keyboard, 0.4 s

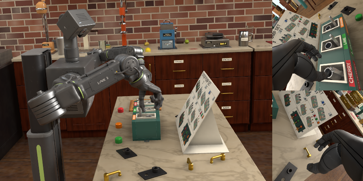R 33 395 1269, 0 100 1, 87 0 50, 41, tips 13 12 105, 20 66 106, 5 66 105, -8 34 55, -18 32 50. L 13 465 1857, 0 100 0, -48 1 88, 36, tips 12 -15 105, 20 -64 106, 5 -64 105, -8 -34 55, -18 -33 50. Base. Camera 1448, -1 25 97, 100 5 0

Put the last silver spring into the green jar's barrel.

L> a10 w95
